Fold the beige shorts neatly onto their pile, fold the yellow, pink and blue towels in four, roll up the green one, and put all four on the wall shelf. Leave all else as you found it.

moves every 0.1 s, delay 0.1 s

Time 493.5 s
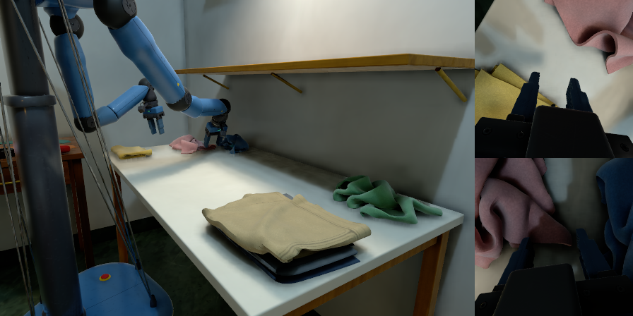C514 R468581636473587542584500554060e446516543 L403565628514599509588491453039e345542570

R498504502
R498503502500500500497
R499502501
R499501501
hold
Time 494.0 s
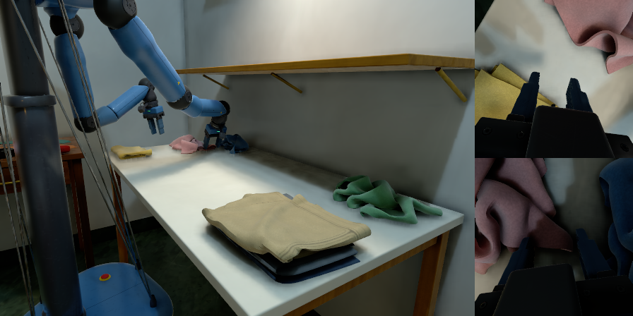C514 R467583637473587542584500554057e446515544 L403565628514599509588491453039e345542570

R500500500
R500500500500500500491
hold
hold
R500500499500500500490
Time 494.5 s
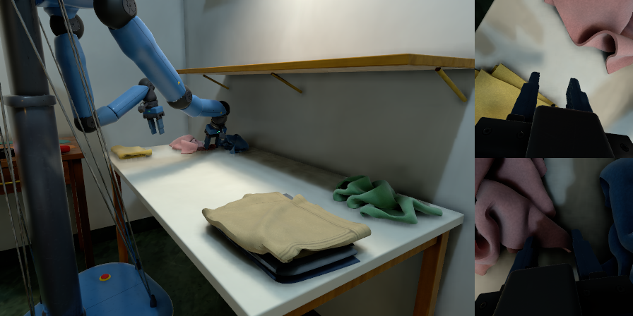C514 R467583638473587542584500554048e446515544 L403565628514599509588491453039e345542570

hold
hold
hold
R500500500500500500490
hold
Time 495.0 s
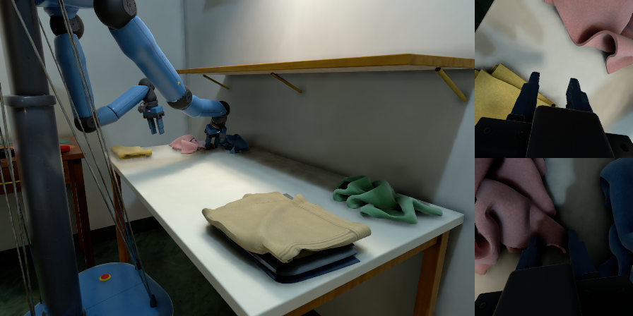C514 R467584637473587542584500554032e446515544 L403565628514599509588491453039e345542570

hold
R500499500
R500499500500500500490
hold
hold
hold
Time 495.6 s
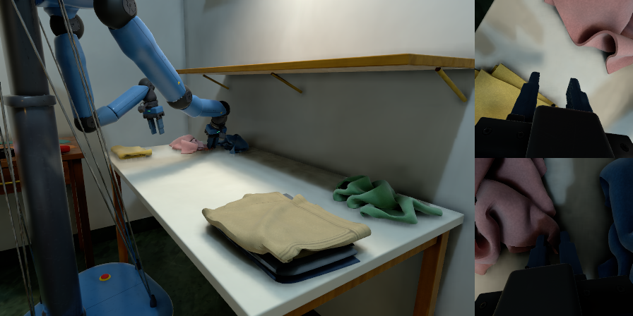C514 R467583638473587542584500554018e446515544 L403565628514599509588491453039e345542570

R500500500500500500491
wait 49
R500499500500500500495
R500499500500500500495
R500500500500500500495
hold
hold
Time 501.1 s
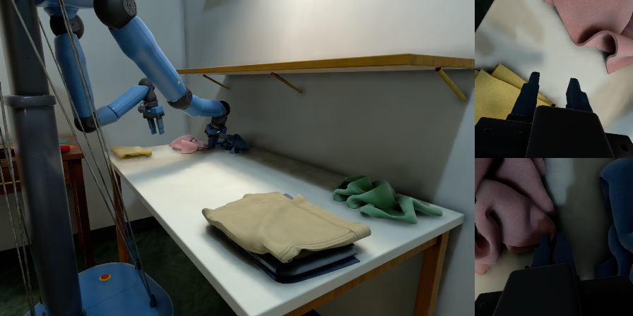C514 R467584638473587542584500554009e446514544 L403565628514599509588491453039e345542570

hold
hold
hold
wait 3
R500499500500500500490
hold
